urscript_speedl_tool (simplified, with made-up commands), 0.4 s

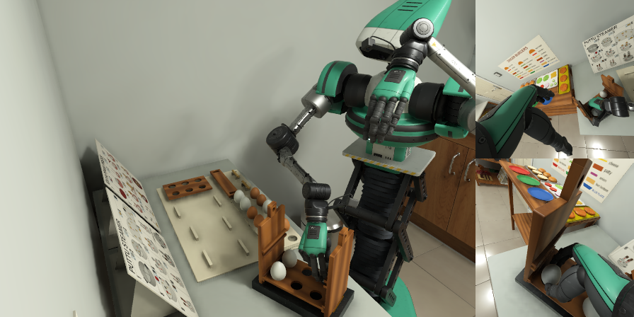R 216 732 750, 25 96 -9, -46 3 -89, 35, tips 14 22 124, 24 71 125, 7 72 125, -10 42 56, -22 42 51. L 317 318 773, 0 100 0, 67 0 75, 96, tips 15 12 123, 21 -106 124, 4 -106 125, -13 -107 122, -28 -104 102. Base. Camera 829, -2 44 90, 100 4 0

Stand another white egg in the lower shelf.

right: speedl(in_tool([-0.002, -0.002, 0.008, 0.00, 0.00, 0.00]), a=5)
right: rq_move(200)
right: set_thumb([0.000, 0.000, 0.000])
right: set_index([0.000, 0.000, 0.000])
right: set_middle([0.000, 0.000, 0.000])
right: set_ring([0.000, 0.000, 0.000])
right: set_little([0.000, 0.000, 0.000])
left: speedl(in_tool([0.000, 0.000, 0.000, 0.00, 0.00, 0.00]), a=5)
left: rq_move(0)
left: set_thumb([0.000, 0.000, 0.000])
left: set_index([0.000, 0.000, 0.000])
left: set_middle([0.000, 0.000, 0.000])
left: set_ring([0.000, 0.000, 0.000])
left: set_little([0.000, 0.000, 0.000])
set_base([0.000, 0.000, 0.000])
